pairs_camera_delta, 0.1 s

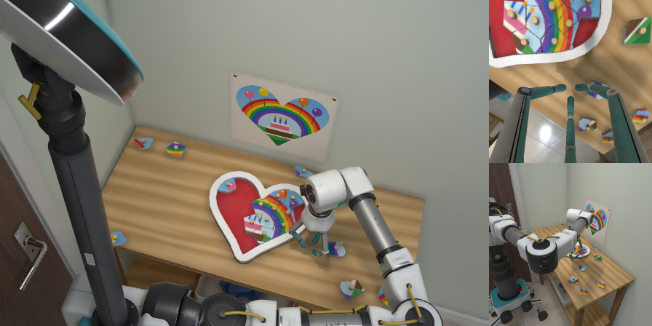R 184 226 1564, -1 57 82, 99 9 -5, 22, tips 0 -17 200, 15 9 200, -15 9 199. Base. Camera 1472, 2 -57 -82

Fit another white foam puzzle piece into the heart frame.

position x=+52 y=+42 z=-27 rotation rx=-0.1 ry=+0.0 rz=+0.0 grip=-1 thumb thumb_x=+0 thumb_y=+0 thumb_z=+0 index index_x=+0 index_y=+0 index_z=+0 middle middle_x=+0 middle_y=+0 middle_z=+0 | base forward=+0 left=+0 turn_left=+0.0
